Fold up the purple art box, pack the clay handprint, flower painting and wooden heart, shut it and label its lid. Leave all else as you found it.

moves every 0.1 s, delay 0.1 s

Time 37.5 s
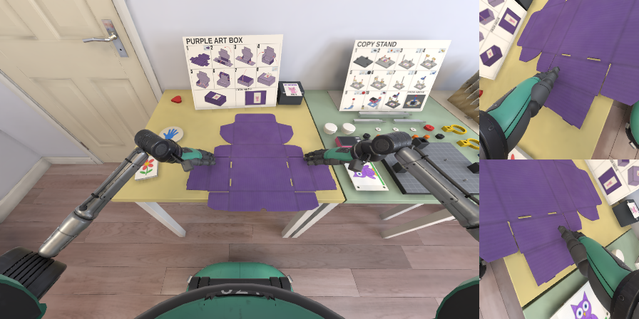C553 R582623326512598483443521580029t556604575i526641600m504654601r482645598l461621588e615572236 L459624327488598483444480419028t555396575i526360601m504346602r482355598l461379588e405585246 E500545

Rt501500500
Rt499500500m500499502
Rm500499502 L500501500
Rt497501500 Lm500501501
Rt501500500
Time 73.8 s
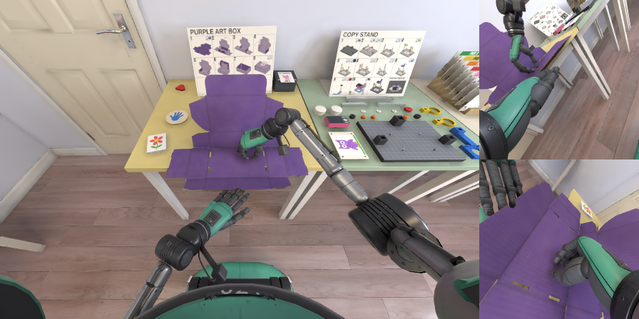C553 R512622347502599511400502503013t515532624i521558624m504562625r488562622l473564610e574582273 L494633291516596522443527422030t555396574i527356597m504346602r483357600l460379588e433590188 E500545

L513475521r499496495l501498498e498514527
Ri501514504 L508479527r499496495l500498497
Ri501515504 L503484531500501500500r499495494l500499498
L501487533497501502500r499495494l500500498e500515543
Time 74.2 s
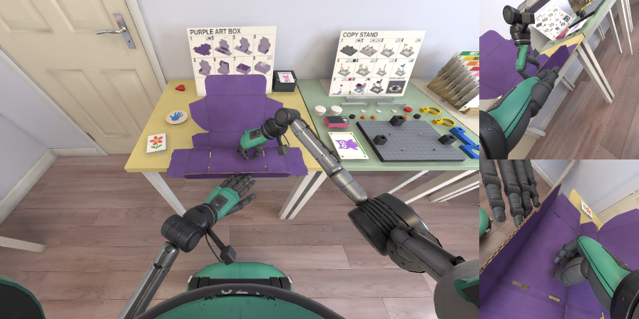C553 R512622347502599511400502503012t515533624i521558625m504562625r488562622l473564610e574582273 L497625300516596521443526422030t555396574i527356597m504347602r484361604l461379588e434596200 E500545

Ri501516503 L500490532493501505500l500501500e498514551
Ri501517503 L498494529490501507500r497494493l499498497e502511552
L498497524489500508500r496494493e504507549
Rt500499500i501518503 L499498516492500505500e503503532
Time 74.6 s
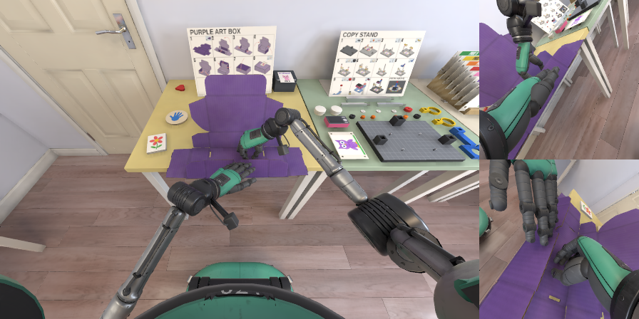C553 R512622347502599511400502503012t515533624i521559625m504562625r488562622l473564610e574582273 L496622310507599510441512420030t555396574i527356597m504347602r485356598l461380589e434601220 E500545

R502514500 Le501501514
Rt499499500i501519503 Lr497496495l500497496
Ri501519504 Lr497497496
Rt499498500
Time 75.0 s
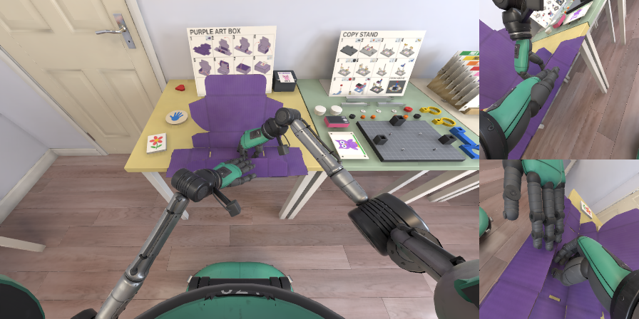C553 R512622347502599511400502503012t515534624i521560624m504562625r488562622l473564610e574582273 L496621312505600507441509420030t555396574i527356597m505347602r481351592l461380588e434601224 E500545

Ri501519504 L499502502499499501500m500500499r499501502
Lr502504505
Ri501520504 Lm499499499r502504506
Rt500501500 L500502501500500499500m498500500r502503504
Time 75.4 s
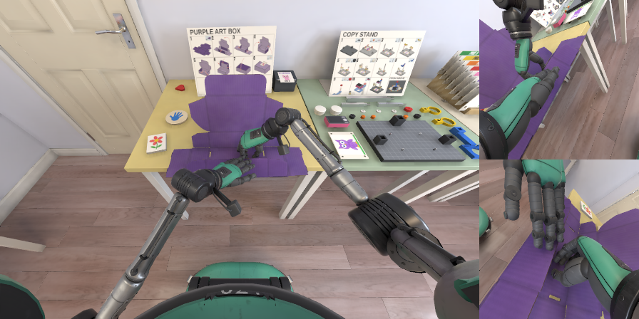C553 R512622347502599511400501503014t515532624i521560625m504562625r488562622l473564610e574582272 L496621312505600507441509420030t555396574i527356597m506346601r481351593l461379588e434601224 E500545

L500504492505500496500r502504505
Ri501521503 L501506482510500492500
L501508475510500492500r502505506
R501514500i501522503 L501508474507499494500r500505505
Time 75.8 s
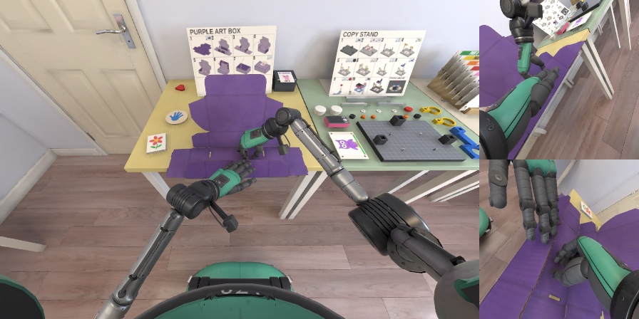C553 R512622347502599511400501503013t515533624i521560625m504562625r488562622l473564610e574582273 L497622306514597519442524422030t555396574i527356597m504346601r484353595l461379588e429598210 E500545

L501510475503499497500
L498508479500501499500m501500501r499506507
L487495488496506502500r498507509
Ri501522503 L474480496494511504500r498508510
